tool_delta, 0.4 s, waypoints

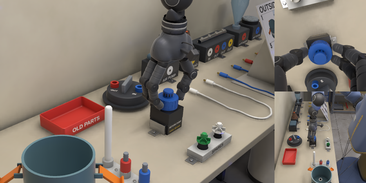R 101 523 994, 0 100 0, -84 0 -54, 53, tips 0 -39 177, 15 37 178, -15 37 178. Camera 616, 2 46 89, 100 -4 0

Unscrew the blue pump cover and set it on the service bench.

R500500500500500499478t500520495i500484497m500482496
